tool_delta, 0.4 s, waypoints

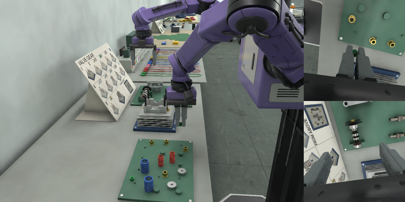R -48 307 1207, 0 100 0, 99 0 -14, 94. L 88 411 776, 0 100 0, -100 0 5, 10. Base. Camera 496, -1 39 92, 100 3 0

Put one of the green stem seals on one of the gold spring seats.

R500500500 L395531420500501507497 B500500500
